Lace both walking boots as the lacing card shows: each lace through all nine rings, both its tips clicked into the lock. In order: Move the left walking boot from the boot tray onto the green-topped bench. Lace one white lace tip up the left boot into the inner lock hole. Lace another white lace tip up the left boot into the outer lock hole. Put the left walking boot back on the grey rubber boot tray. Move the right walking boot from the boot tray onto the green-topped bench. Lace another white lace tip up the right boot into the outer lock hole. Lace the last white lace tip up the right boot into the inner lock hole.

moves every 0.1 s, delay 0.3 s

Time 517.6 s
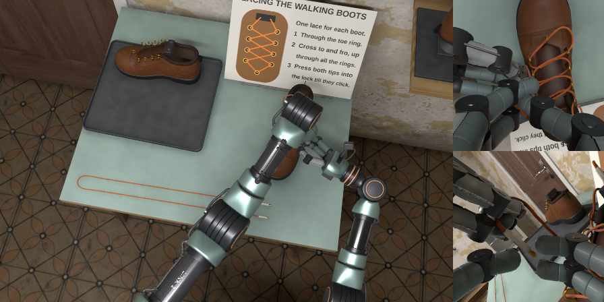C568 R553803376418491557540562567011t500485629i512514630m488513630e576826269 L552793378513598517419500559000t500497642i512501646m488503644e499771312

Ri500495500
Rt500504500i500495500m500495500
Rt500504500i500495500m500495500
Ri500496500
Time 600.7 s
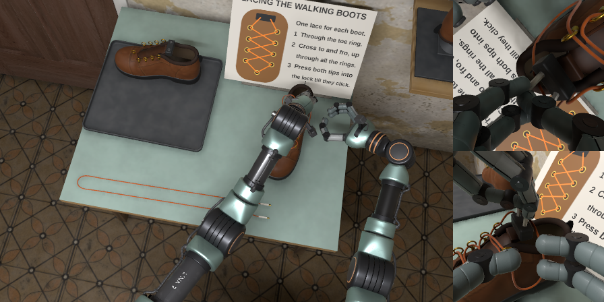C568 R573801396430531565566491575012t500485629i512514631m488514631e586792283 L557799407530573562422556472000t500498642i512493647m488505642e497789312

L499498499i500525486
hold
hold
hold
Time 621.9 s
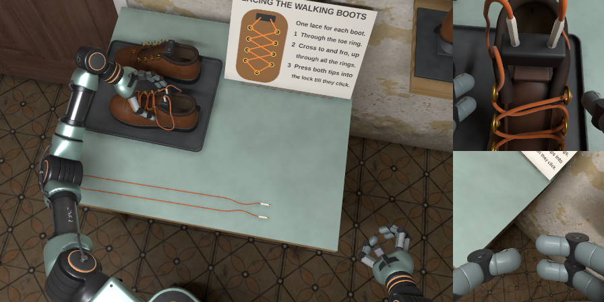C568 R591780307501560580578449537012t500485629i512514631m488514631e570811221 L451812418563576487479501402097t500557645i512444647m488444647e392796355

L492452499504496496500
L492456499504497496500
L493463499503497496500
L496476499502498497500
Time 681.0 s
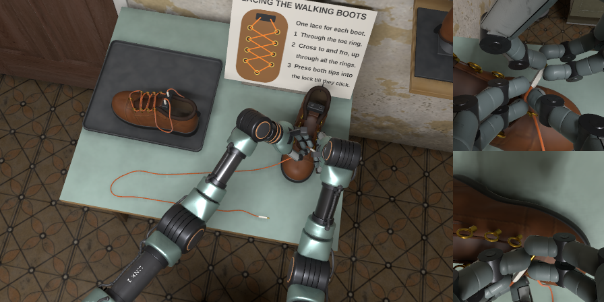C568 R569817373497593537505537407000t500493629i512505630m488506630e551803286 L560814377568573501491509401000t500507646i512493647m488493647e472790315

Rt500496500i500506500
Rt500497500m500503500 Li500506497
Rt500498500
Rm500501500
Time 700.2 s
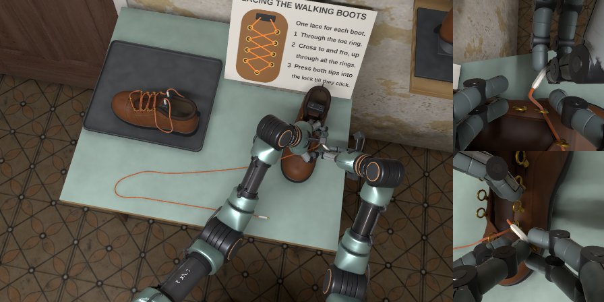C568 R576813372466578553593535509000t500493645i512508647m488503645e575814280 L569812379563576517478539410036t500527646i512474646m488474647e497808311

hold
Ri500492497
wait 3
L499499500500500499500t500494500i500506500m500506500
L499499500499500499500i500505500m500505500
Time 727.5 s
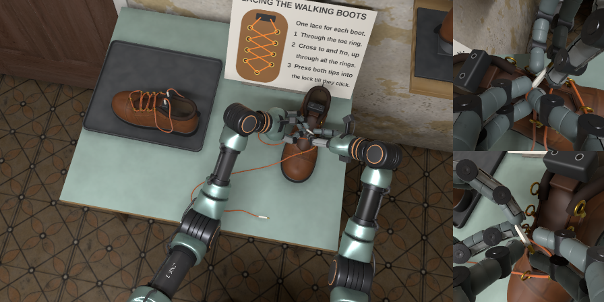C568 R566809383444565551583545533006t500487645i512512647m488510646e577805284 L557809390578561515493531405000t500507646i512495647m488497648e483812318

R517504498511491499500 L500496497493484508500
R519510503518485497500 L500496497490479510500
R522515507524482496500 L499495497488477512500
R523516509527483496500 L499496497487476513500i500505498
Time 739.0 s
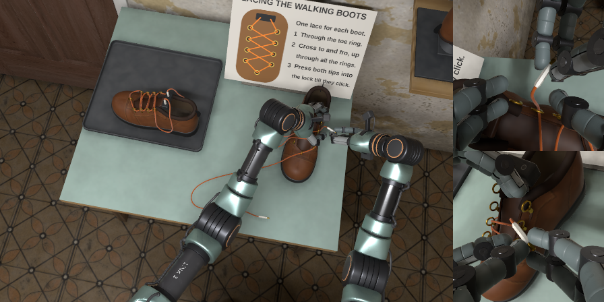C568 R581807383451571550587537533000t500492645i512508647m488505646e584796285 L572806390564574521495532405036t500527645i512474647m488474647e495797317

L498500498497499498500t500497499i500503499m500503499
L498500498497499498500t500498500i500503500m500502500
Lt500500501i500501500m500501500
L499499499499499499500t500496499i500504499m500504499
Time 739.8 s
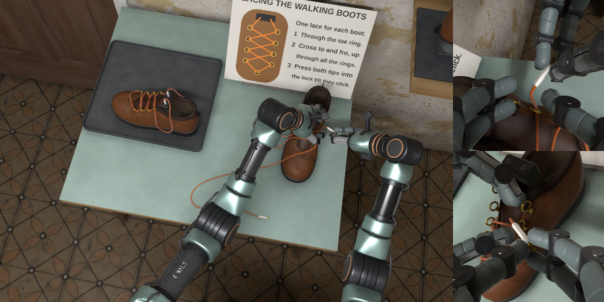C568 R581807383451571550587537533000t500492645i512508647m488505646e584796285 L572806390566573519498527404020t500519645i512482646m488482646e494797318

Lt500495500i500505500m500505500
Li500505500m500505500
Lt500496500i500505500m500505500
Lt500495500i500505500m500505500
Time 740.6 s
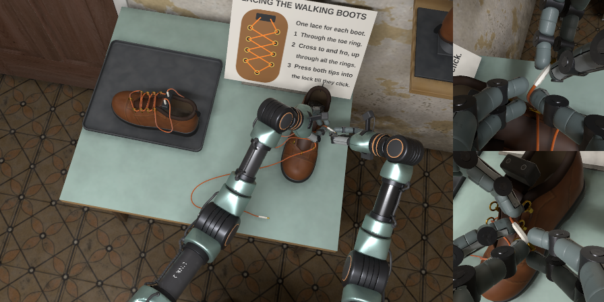C568 R581807383451571550587537533000t500492645i512508647m488505646e584796285 L572806390566573519498527404000t500509645i512493647m488492647e494797318

Rt500498500i500502500m500503500 Lt500494499i500506499m500505500
Rt500497500i500504500m500504500 Lt500495498i500506498m500503499
Rt500497500m500504500 Lt500491496i500509496m500505497
Ri500503500m500504501 Lt500489495i500510495m500507496
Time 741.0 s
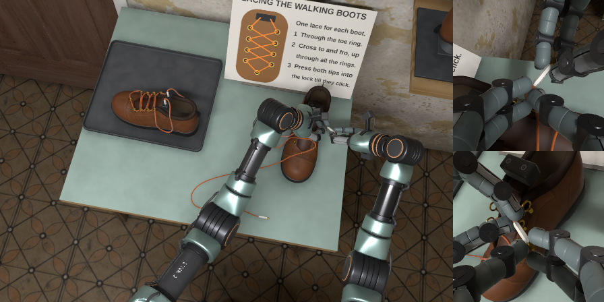C568 R581807383451571550587537533000t500491645i512508647m488505646e584796285 L572806390566573519498527404000t500507647i512495648m488496647e494797318

Rt500498500m500503501 Lt500491496i500509496m500506498
Rm500503501 Lt500494497i500507497m500503499
R502498497 Lt500495498i500506498
R504497495 L499498498m500502499
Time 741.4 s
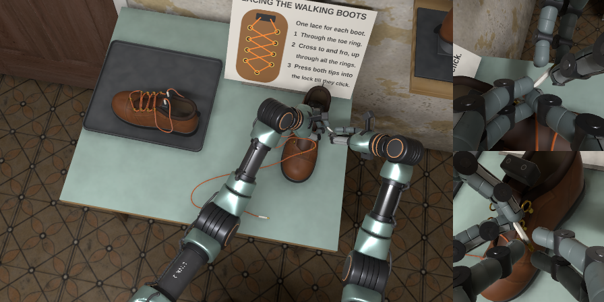C568 R581807383451571550587537533006t500488645i512512647m488510646e584796285 L572806390566573519498527404000t500505646i512497648m488499646e494797318

R508496493501500498500 L499495497497498498500
R509496491501499496500 L498492497493495495500
R510497492501498492500 L496486496489492492500t500494497
R509498493502496487500 L494482495485489490500
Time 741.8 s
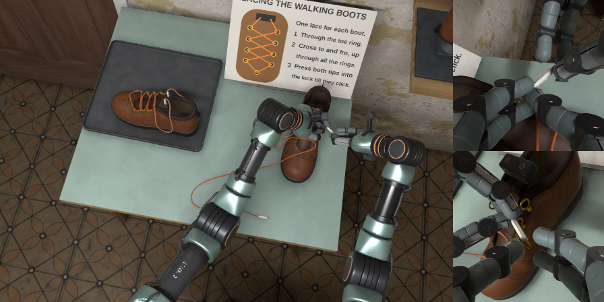C568 R582807382451571550587536533008t500487645i512512647m488512647e585797284 L572806390566573519498527404000t500505646i512497648m488499646e494797318

R507499494503494483500 L493481494483488489500i500507497m500503499
R506501495503494481500 L494480494483488488500
R505501496503494481500 L495479494483488487500t500493497
R505501496503495483500 L495479494483488487500
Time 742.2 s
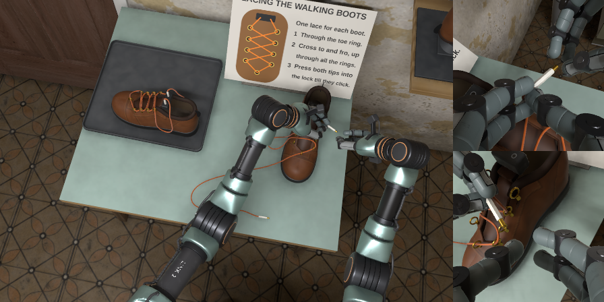C568 R586806379460577550590523537008t500487645i512512647m488512647e586798284 L570800389571568515513509401000t500505646i512497648m488499646e493797319

R503500497502496488500 L495478493487489484500
R502500498501498493500 L497475492492489481500m500503498
L499471491498489477500
R500499498500500499500 L501468491502490474500
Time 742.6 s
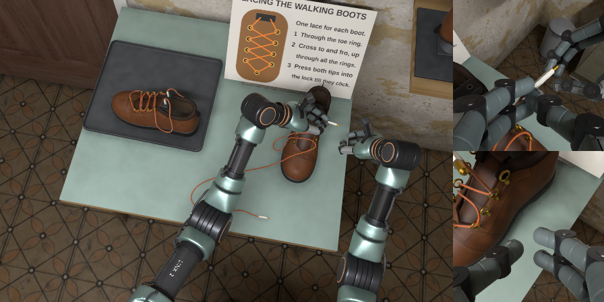C568 R589807378477584550589498545008t500487645i512512647m488512647e581800285 L568791386582556513530478407000t500505646i512497648m488499647e489801320

L501467491504490472500
R499499499 L502465491505491473500
L502461491504492477500
L501457491503494482500
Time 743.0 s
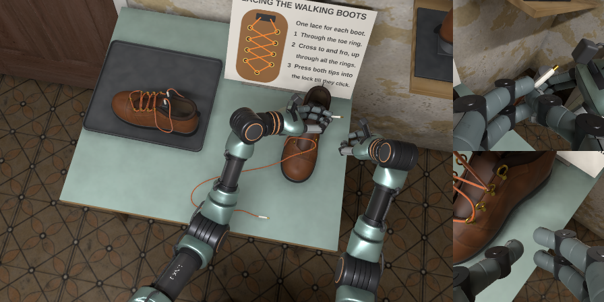C568 R590807378479584550589495546008t500487645i512512647m488512647e581800285 L568779384592530524533466412000t500505646i512497648m488499646e488811316

L501453490502497487500
L501450490500498490500
L500449492500499492500
L497452495500498492500
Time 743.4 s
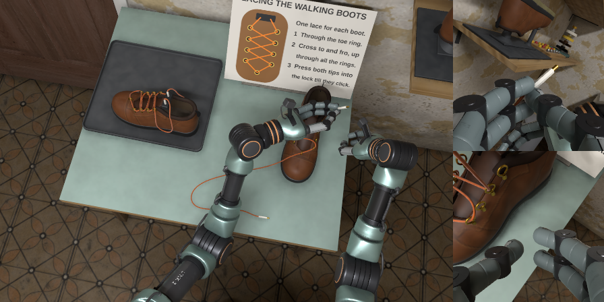C568 R590807378479584550589495546008t500487645i512512647m488512647e581800285 L569760380594499534531459414000t500505646i512497648m488499646e491817309

L488463506500496492500
L478477518500493491500
L467492532500489490500
L460505539500488490500
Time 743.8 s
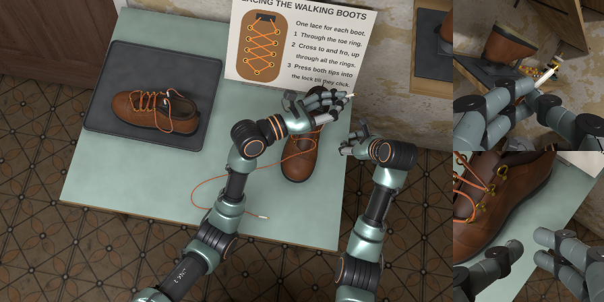C568 R590807378479584550589495546008t500487645i512512647m488512647e580800285 L567741379592488537528454416000t500505646i512497648m488499646e493810312

L455516538500490492500
L453523533500493495500
L451532527500496499500
L454539520501499502500
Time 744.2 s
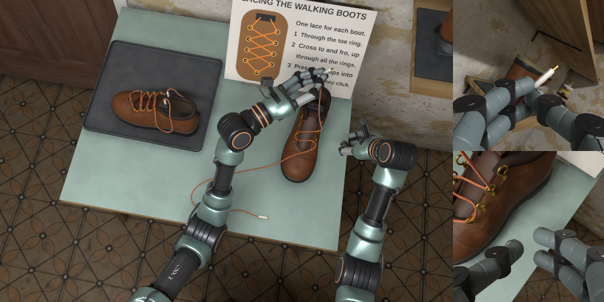C568 R590807378479584550589495546008t500487645i512512647m488512647e581800285 L553741395584478550534450421000t500505646i512497648m488499646e483813317

L463546514501502506500
R499499499 L472554511501505509500
R495498502 L482557507500507511500
R489498506500500499500 L489558505500508514500
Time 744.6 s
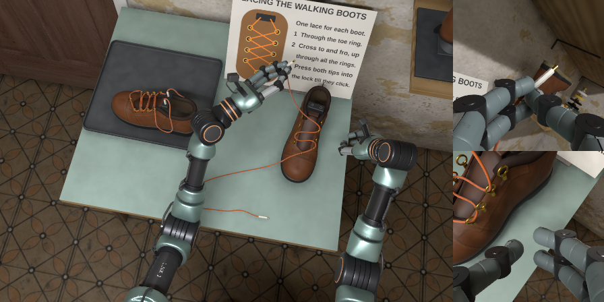C568 R589807378479584550589495546008t500487645i512512647m488512647e581800285 L536755405582478552537450421000t500505646i512497648m488499646e470819319

R481496511500501498500 L497552505498511517500
R473496516500501497500 L502548506496514520500
R468495517500501497500 L508541506496515521500
R466495517500500496500 L512538505496516522500
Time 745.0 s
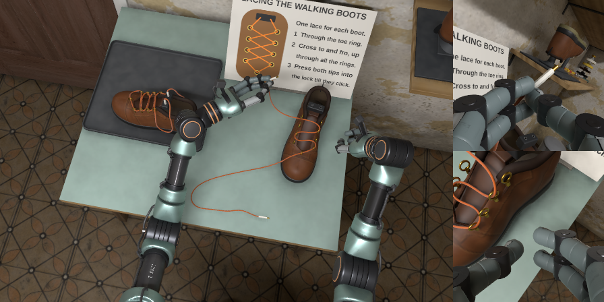C568 R585807381480585550589494545008t500487645i512512647m488512647e577798286 L530782409591496541536458417000t500505646i512497648m488499646e456824319

R467495514500500496500 L516534501499515520500
R469495511500500496500 L518531497503514518500
R476496507501500497500 L521530493507512514500
R483497505501500497500 L522528492510512512500
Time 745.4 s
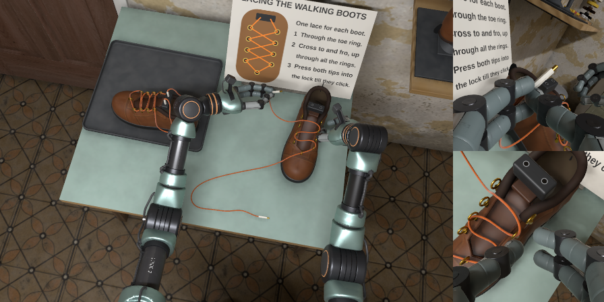C568 R572805389485586549589490545008t500487645i512512647m488512647e569790290 L535799411595525520528466410000t500505646i512497648m488499646e460811326

R493499502 L521527493509510510500
L518523496508508508500
L514518498505505505500i500507497
R500499498 L510512500
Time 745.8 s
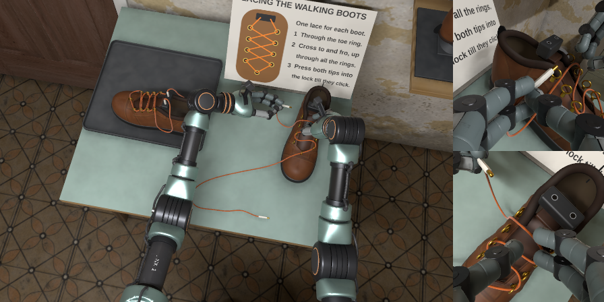C568 R565805393489586549588486545008t500487645i512512647m488512647e564786291 L543812408592539508516481403000t500505646i512497648m488499646e467805328

L506506500501501501500
L502503499
hold
L500499498
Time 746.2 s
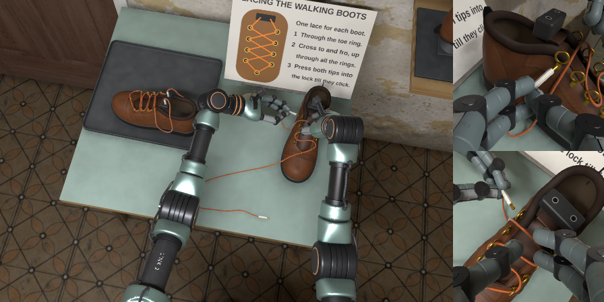C568 R565805393489586549588486545008t500487645i512512647m488512647e564786291 L548819408590542505512486402000t500505646i512497648m488499646e471800328

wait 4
R501499498 L501498496
hold
R501499498
hold
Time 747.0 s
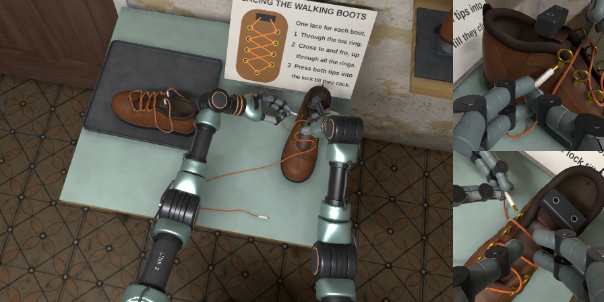C568 R565805393489586549588486545008t500487645i512512647m488512647e564786291 L548819408590543505512487402000t500505646i512497648m488499646e471800328

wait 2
R499500499501501498500 L500499498500499498500
R498502501502502495500 L500499497500498495500
R497504502503503493500 L500500497500497492500
R497504503504503493500 L501500497501497490500
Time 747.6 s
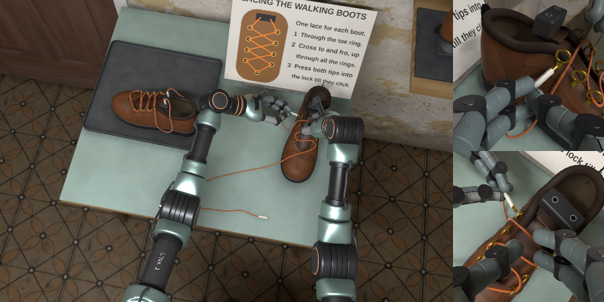C568 R565805392489586549588486545008t500487645i512512647m488512647e563787291 L548819408590542505512487402000t500505646i512497648m488499646e471801328

R497503502502502495500 L502499496501498491500
L504498495501498493500
L506495495
R501499498 L508495494500500498500
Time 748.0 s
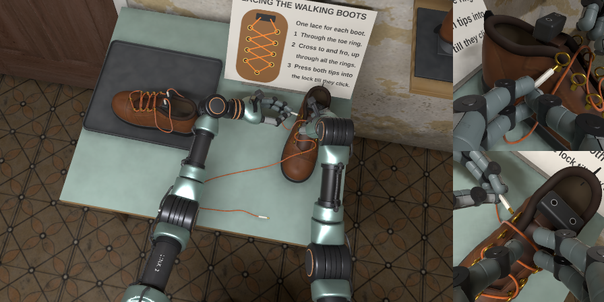C568 R564807394499585552588476541008t500487645i512512647m488512647e559789291 L549819407594532509514485402000t500505646i512497648m488499646e469808326

L507494494
L507495493
R500501500 L507494493
R499503501 L508494493
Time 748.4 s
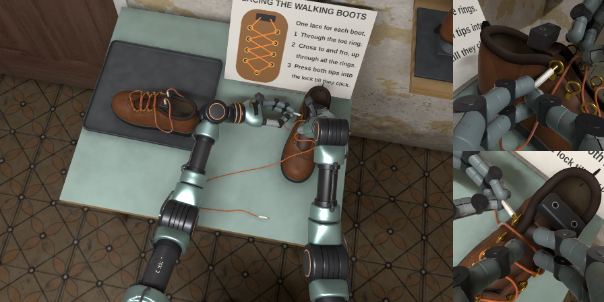C568 R564807394500585552588476540008t500487645i512512647m488512647e559789291 L551818406596527510515485402000t500505646i512497648m488499646e470810324

R499505502501501499500 L507494494
R498506503502501498500 L506496495
R498506502 L504496496
R498503501 Lt500493497m500504499
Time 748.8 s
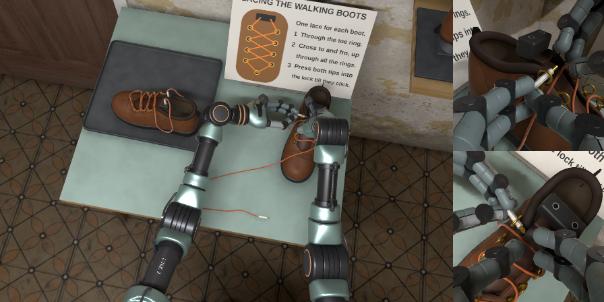C568 R564808395500585552588475540008t500487645i512512647m488512647e559789291 L554816403596527510515484402000t500505646i512497648m488499646e471812323

hold
hold
R501499498
hold
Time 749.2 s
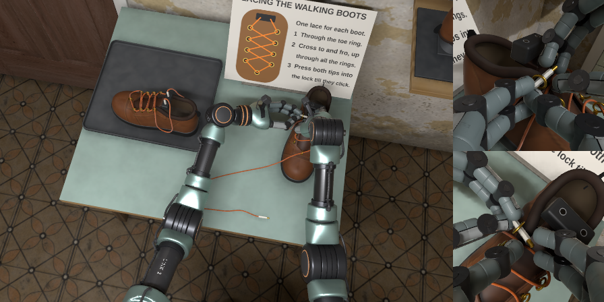C568 R563810397502585553588473539008t500487645i512512647m488512647e558789291 L555815403596527510515484402000t500504646i512497648m488498646e472812322

hold
hold
hold
hold
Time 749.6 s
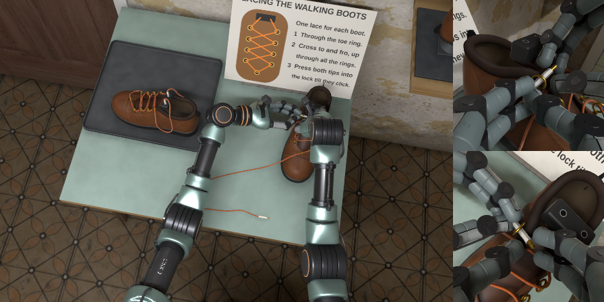C568 R563810397502584553588473539008t500487645i512512647m488512647e558789291 L555815403596527510515484402000t500504646i512497648m488498647e472812322

hold
hold
R500499498 L501499498
R499499499 L500500498
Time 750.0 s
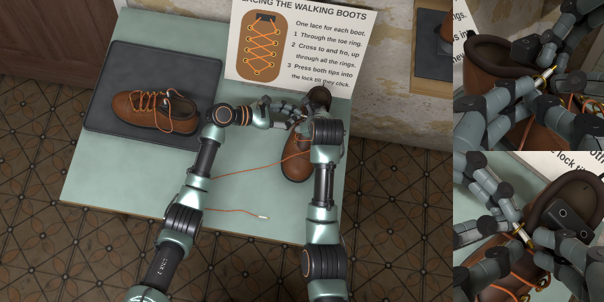C568 R563810397502584553588473539008t500487645i512512647m488512647e558789291 L555815403596527510515484402000t500504646i512497648m488498647e472812322

hold
L500499498
L500499498
hold
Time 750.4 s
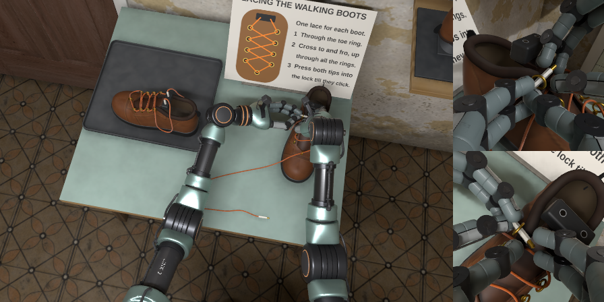C568 R563810397502585553588473539008t500487645i512512647m488512647e558789291 L555815403596527510515484402000t500504646i512497648m488498647e472812322

hold
hold
hold
hold
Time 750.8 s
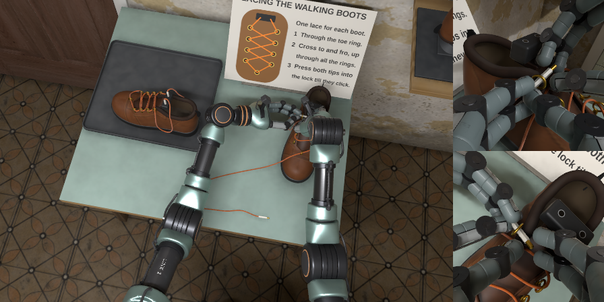C568 R563810397502584553588473539008t500487645i512512647m488512647e558788291 L554815403596527510515484402000t500504646i512497648m488498647e472813323

hold
L501499497
L502499497
L502498497
